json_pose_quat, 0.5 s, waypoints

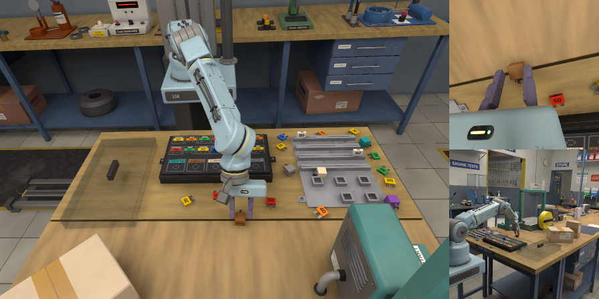R 809 186 898, 42 -4 -91, -8 -100 0, 33. Base. Camera 1229 185 1485, -75 -3 -66, 1 100 -5
{"arm": {"position": [0.809, 0.186, 0.898], "rotation": [0.009, 0.975, -0.040, 0.217], "gripper": 0.033}, "base": [0.000, 0.000, 0.000]}

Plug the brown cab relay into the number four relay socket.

{"arm": {"position": [0.809, 0.186, 0.878], "rotation": [0.009, 0.975, -0.040, 0.218]}}
